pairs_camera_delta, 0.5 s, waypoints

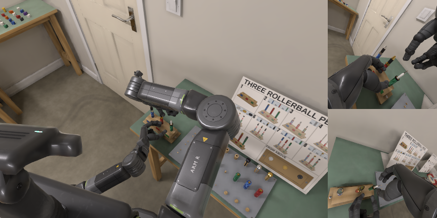R 18 16 888, 5 60 79, 97 -23 12, 25, tips 15 27 124, 23 67 125, 6 67 126, -10 40 66, -21 39 59. L -11 87 956, 81 -25 54, 55 64 -53, 30, tips 15 -24 124, 24 -69 125, 6 -70 126, -10 -40 65, -22 -39 59. Base. Camera 868, -5 -61 -79

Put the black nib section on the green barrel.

R: position x=+45 y=+38 z=-14 rotation rx=-1.1 ry=-13.6 rz=-17.5 grip=+1 thumb thumb_x=+0 thumb_y=+0 thumb_z=+0 index index_x=+0 index_y=+0 index_z=+0 middle middle_x=+0 middle_y=+0 middle_z=+0 ring ring_x=+0 ring_y=+0 ring_z=+0 little little_x=+0 little_y=+1 little_z=+1 | L: position x=+40 y=-5 z=+1 rotation rx=+0.2 ry=+0.1 rz=+0.4 thumb thumb_x=-1 thumb_y=+1 thumb_z=+0 index index_x=+1 index_y=+0 index_z=+0 middle middle_x=+0 middle_y=+0 middle_z=+0 ring ring_x=+0 ring_y=+0 ring_z=+1 little little_x=+1 little_y=+0 little_z=+0 | base forward=+0 left=+0 turn_left=+0.0
